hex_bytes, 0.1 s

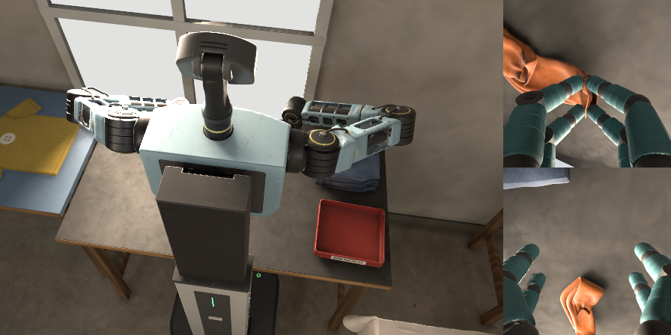R 156 1172 881, 0 100 0, -21 0 -98, 99, tips 18 -57 131, 19 57 131, -19 57 131, -19 -57 131. L -133 1243 948, 33 94 -1, -94 33 2, 0, tips 19 6 131, 19 -11 131, -19 -9 132, -19 8 132. Base. Camera 2048, 2 82 57, 100 -2 0

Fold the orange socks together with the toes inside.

8008008008008008001DD80080080080080080080080080080080080080B7B57C678A809835FFD800800800800800800800800800800800800800800800
